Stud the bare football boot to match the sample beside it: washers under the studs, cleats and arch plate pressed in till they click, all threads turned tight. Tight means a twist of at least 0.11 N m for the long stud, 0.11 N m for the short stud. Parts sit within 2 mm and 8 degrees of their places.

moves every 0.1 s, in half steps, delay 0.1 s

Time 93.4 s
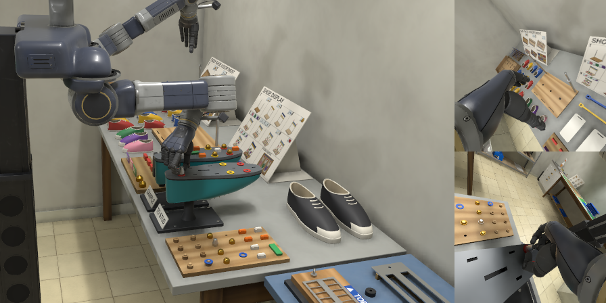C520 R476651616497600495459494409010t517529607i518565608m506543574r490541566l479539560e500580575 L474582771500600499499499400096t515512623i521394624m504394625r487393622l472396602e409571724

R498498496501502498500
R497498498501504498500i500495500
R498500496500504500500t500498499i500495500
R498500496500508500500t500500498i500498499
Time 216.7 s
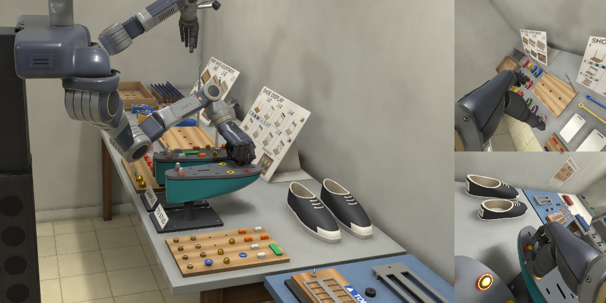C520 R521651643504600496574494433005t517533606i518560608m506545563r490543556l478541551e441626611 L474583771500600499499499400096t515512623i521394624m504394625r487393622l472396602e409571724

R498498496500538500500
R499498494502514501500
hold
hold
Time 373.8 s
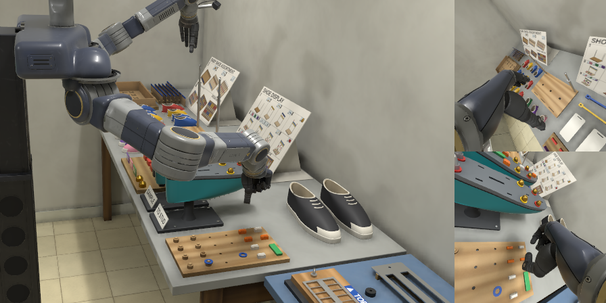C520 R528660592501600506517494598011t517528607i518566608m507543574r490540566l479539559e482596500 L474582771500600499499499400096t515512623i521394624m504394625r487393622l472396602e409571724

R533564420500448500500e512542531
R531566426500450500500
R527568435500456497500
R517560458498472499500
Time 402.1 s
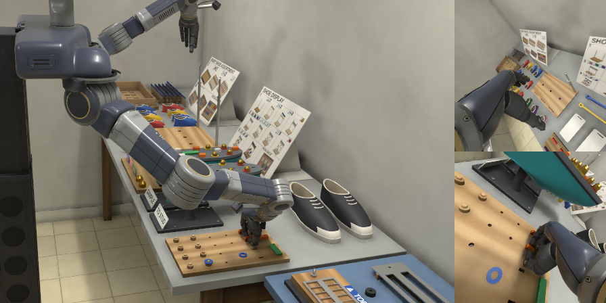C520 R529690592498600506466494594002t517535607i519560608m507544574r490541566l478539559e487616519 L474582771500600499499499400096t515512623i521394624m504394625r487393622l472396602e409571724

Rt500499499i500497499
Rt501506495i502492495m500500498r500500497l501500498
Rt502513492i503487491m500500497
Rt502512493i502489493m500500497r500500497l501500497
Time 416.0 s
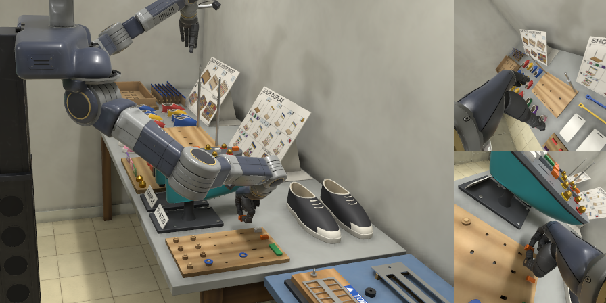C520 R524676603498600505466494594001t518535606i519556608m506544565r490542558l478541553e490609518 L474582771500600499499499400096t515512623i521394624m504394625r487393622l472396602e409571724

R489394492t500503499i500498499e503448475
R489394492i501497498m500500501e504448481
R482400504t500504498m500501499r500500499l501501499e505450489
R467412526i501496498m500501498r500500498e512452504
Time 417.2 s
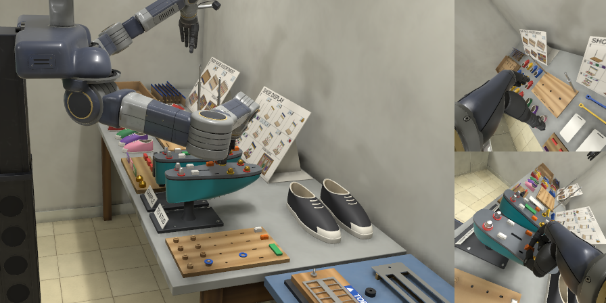C520 R504644623498600505466495594000t518535606i519556608m506545563r490543557l478542551e497590522 L474583771500600499499499400096t515512623i521394624m504394625r487393622l472396602e409571724

Rt500502499m500500503r500499502l501499502
hold
Ri500498499m500499502r500499502
Rt500501499m500499502l500499502
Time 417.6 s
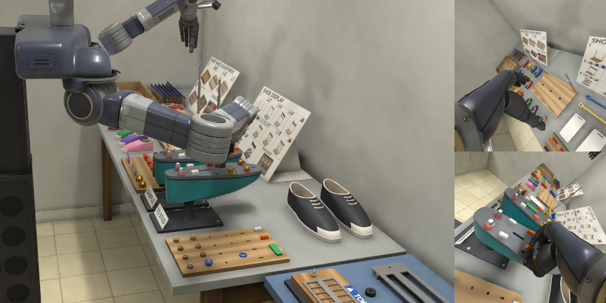C520 R504646623498600505466494594001t518535606i519556608m506545565r490542558l479541553e497591522 L474582771500600499499499400096t515512623i521394624m504394625r487393622l472396602e409571724

Rm500499503r500499502
Rt500501500l500499502
Rm500500502r500500502
hold
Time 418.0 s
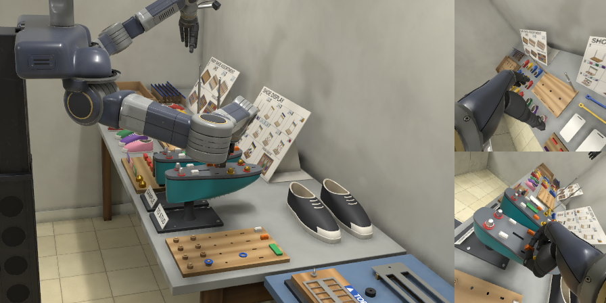C520 R504646623498600505466494594000t518534606i519556608m506543568r490541561l478540555e497591522 L474582771500600499499499400096t515512623i521394624m504394625r487393622l472396602e409571724

R500502497503500500500
R500512497506502502500
R500516497508504503500
R500518497506504502500
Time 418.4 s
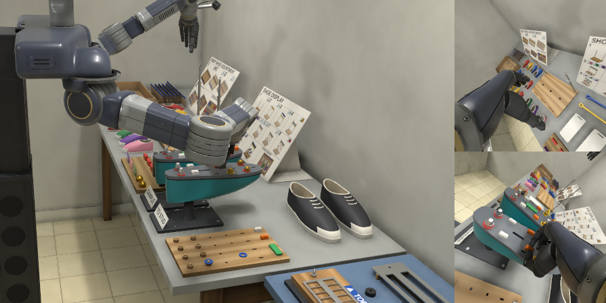C520 R504647623498600508467492594001t518534607i519556608m506543569r490541562l478539556e496593521 L474583771500600499499499400096t515512623i521394624m504394625r487393622l472396602e409571724

R500516497
R500514497
R500510497
hold
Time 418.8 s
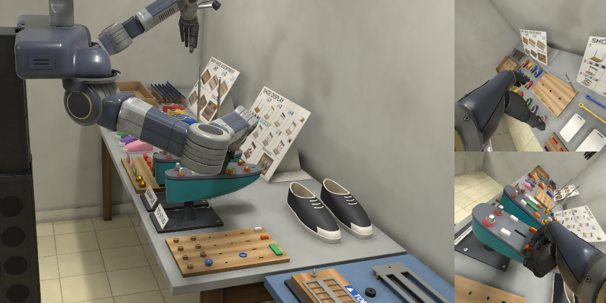C520 R504651623497599510469489594001t518534607i519556608m506543569r490541562l478539556e495597520 L474582771500600499499499400096t515512623i521394624m504394625r487393622l472396602e409571724

hold
hold
R498502499t501504498i501497498m500500501l501500501e502496501
R498504499t501509496i501492496l501500500
R500504497t502515492i503487492m500501498r500500498l500501499
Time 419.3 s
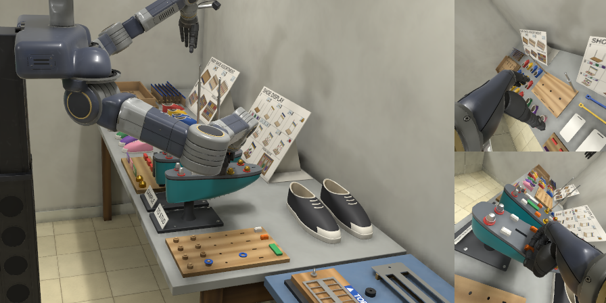C520 R504651623497599510469489594000t518534607i519556608m506543569r490541562l479539556e495597520 L474582771500600499499499400096t515512623i521394624m504394625r487393622l472396602e409571724

R500506497t502517490i503485490m500500497r500500497l500500498
R498508496m500500497l500501498
R498512496t502517490i503484490m500500497r500501497l501501498
R498516496i503484490m500500497l500501498
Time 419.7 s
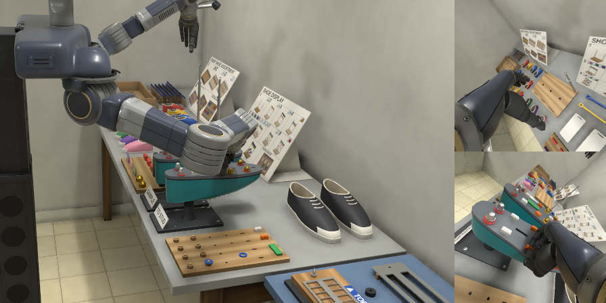C520 R504652623497599510469489594000t518535606i519556608m507543567r490541559l479540554e495597520 L474582771500600499499499400096t515512623i521394624m504394625r487393622l472396602e409571724

R497518498r499501498l500501498
Rt502517491m500501498r499501498
R500516497
R500512497
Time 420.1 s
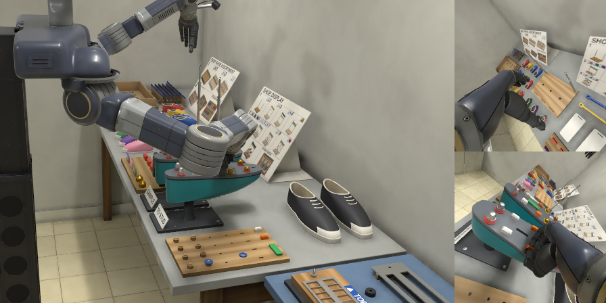C520 R504652623497599511469489594000t517535605i519556607m507544564r490542557l478541552e495597520 L474582771500600499499499400096t515512623i521394624m504394625r487393622l472396602e409571724

R500506497
R500500497
R500496497
R500494497
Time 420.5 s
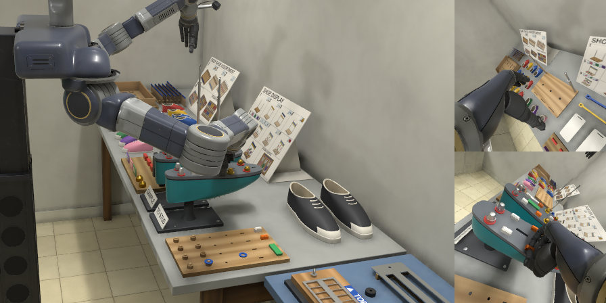C520 R504652623497599510469489594000t517535606i519556608m507545563r490543556l478541551e495597520 L474583771500600499499499400096t515512623i521394624m504394625r487393622l472396602e409571724

R500492497
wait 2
Rt502513492i503487491
Rt501505498i501495498
Rt500499500i500501500
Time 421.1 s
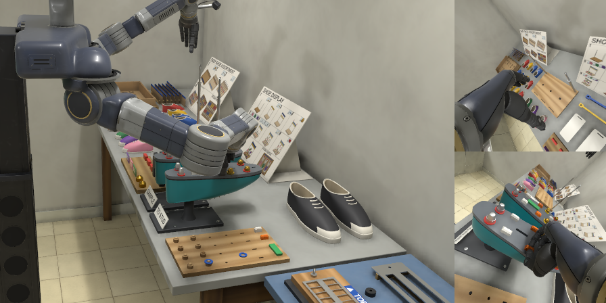C520 R504652623497599510468490594000t517535607i518556609m507545563r490543556l478541551e495597520 L474582771500600499499499400096t515512623i521394624m504394625r487393622l472396602e409571724

Rt500498500i500502500
Rt500496499i500504499
Rt500495499i499504499
Rt500492500i499510499m500499505r500499502l500499502
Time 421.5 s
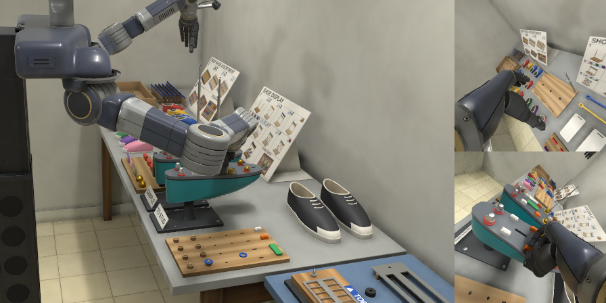C520 R504651623497599510469489594004t517532607i518559608m507545563r490543556l478541551e495597520 L474582771500600499499499400096t515512623i521394624m504394625r487393622l472396602e409571724

Rt500495500m500500506r500498506l501498505
Rt500497500m500500506r500499505
Rm500500506l500499502
Rm500499505r500500502l500500502
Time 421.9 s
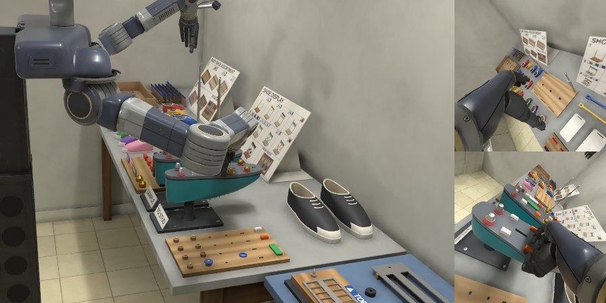C520 R504651623497599510469489594014t517527606i517568608m507544569r490541561l479539556e495597520 L474583771500600499499499400096t515512623i521394624m504394625r487393622l472396602e409571724

Rr500500502
R498496499
R500482497m500500501r500500502l500500502
R502468494500502500500e502480494
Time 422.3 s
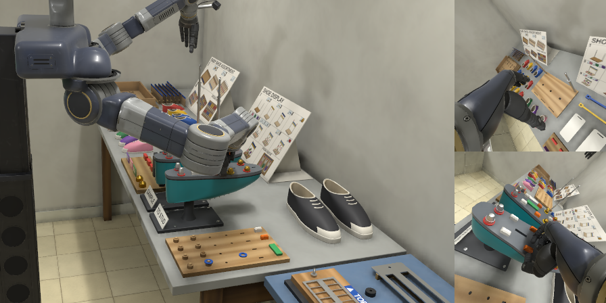C520 R504650623497599510469489594014t517526606i517568608m507543574r490541564l478539558e495596520 L474583771500600499499499400096t515512623i521394624m504394625r487393622l472396602e409571724

R516468477500516500500e495472479
R535478458500534500500r500499501l501500501e483470458
R553492440497550500500
R563506429497560500500r500499501
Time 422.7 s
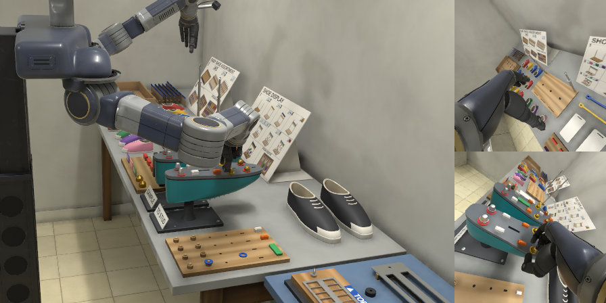C520 R510645617499599510486490598014t517526606i517568608m507543574r490541565l478539559e494591515 L474583771500600499499499400096t515512623i521394624m504394625r487393622l472396602e409571724

R564526428497564500500
R562544431497566500500e476470465
R557556437497566500500e485470480 Le503498500
R556562439499564502500e494482491 Le503496500
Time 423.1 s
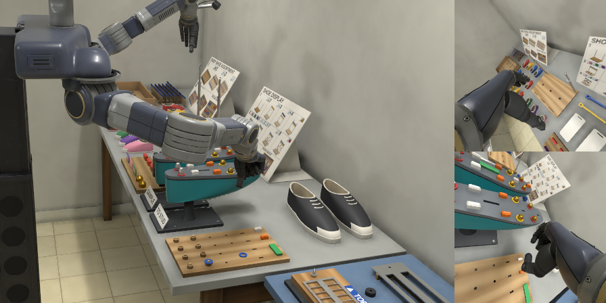C520 R524652602502600507534493594014t517526606i517568608m507543574r490540566l479539560e487585504 L474582771500600499499499400096t515512623i521394624m504394625r487393622l472396602e409571724

R555566441499564502500e496508495 Le503496500
R555564441497564500500e493544495 Le506508499
R556564442497564500500
R556564442497564500500
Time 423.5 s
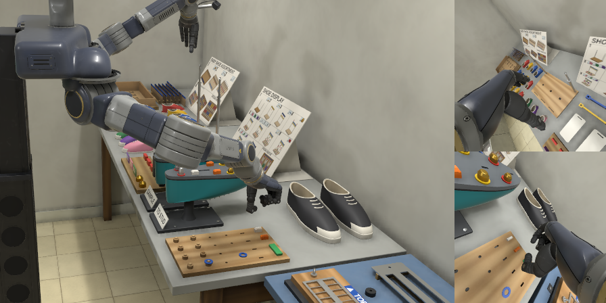C520 R536666589503600505573494568014t517526606i517568608m507543574r490540566l479539560e485587502 L474583771500600499499499400096t515512623i521394624m504394625r487393622l472396602e409571724

R550566447497558500500
R539566456497548500500
R521556473497528500500e496548519
R507540490
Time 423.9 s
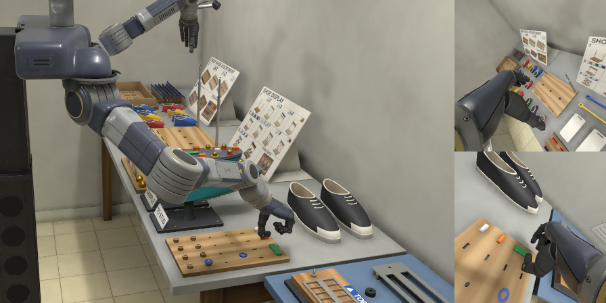C520 R546680579503600502593496536014t517526606i517568608m507543574r490540566l479539560e481605503 L474582771500600499499499400096t515512623i521394624m504394625r487393622l472396602e409571724

R500520497
R497506500
hold
hold
hold
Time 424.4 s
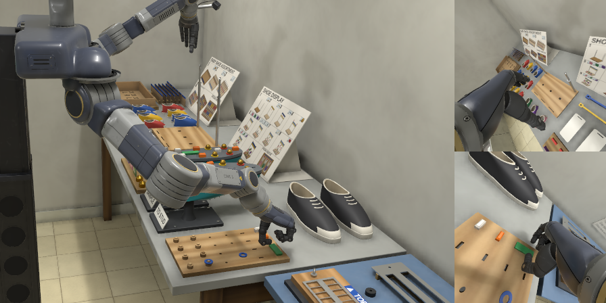C520 R547684578503600501594496534014t517526606i517568608m507543574r490540566l479539560e481609504 L474582771500600499499499400096t515512623i521394624m504394625r487393622l472396602e409571724

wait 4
R500510500
R502518501
R500520500500502500500
R500518497
